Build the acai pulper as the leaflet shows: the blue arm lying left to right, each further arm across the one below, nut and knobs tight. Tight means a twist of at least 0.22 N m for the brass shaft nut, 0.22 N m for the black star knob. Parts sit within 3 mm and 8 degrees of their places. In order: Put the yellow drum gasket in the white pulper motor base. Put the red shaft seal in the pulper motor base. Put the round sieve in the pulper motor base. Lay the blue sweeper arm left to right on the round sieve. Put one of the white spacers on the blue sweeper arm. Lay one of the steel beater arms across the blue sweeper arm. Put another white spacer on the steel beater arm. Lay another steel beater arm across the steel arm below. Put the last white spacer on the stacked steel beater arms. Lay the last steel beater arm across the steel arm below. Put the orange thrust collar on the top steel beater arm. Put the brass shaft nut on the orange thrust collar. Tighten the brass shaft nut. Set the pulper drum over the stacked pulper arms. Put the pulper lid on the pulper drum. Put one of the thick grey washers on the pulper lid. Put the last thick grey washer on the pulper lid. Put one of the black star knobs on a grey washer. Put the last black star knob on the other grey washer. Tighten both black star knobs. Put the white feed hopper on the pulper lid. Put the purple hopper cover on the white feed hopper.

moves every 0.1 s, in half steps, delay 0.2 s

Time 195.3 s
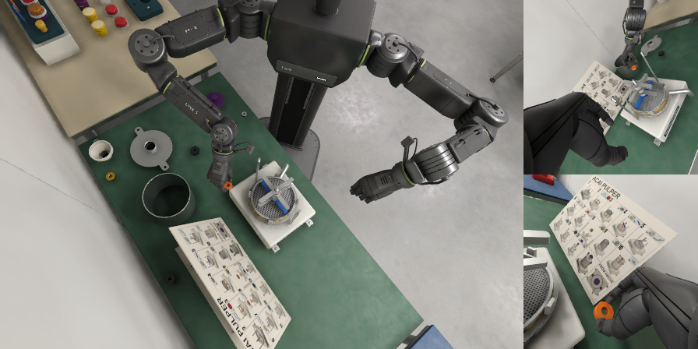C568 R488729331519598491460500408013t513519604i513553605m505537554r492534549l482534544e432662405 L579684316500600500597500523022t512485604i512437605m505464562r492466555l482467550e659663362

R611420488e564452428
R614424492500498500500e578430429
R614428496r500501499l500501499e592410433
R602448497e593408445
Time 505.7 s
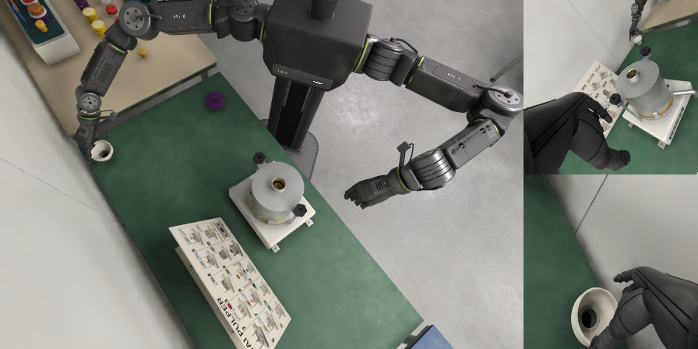C568 R367752372500600500460500408071t512484601i519598600m506537562r492534555l482533550e420669438 L576684313500600500597500522030t513490604i512431605m506464563r492466556l482467550e657648361

hold
hold
R500500502
hold
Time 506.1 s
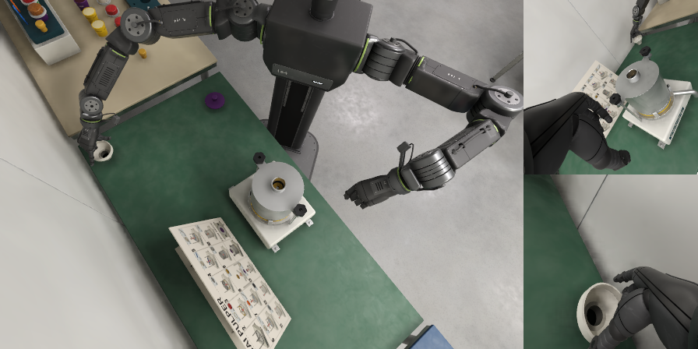C568 R367756372500600500460500408071t512484601i519598600m506537562r492534555l482533550e421672436 L576684313500600500597500522030t513490604i512431605m506464563r492466556l482467550e657648361

hold
R502498502
Rt501510503i494486505
hold
Rt500510503
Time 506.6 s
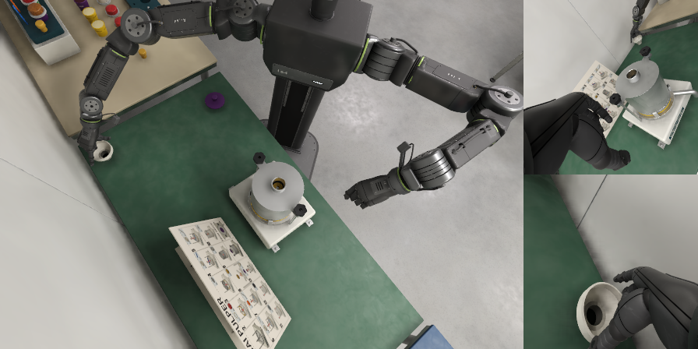C568 R367756372500600500460500408071t512484601i518598600m506537562r492534555l482533550e421672436 L576684313500600500597500522030t513490604i512431605m506464563r492466556l482467550e657648361

Ri499492501
Rt500502501i500494501
Rt500508502i500489502m500500499r500500499l500500499
Rt500514504i500486503m500500497r500500497l500500498
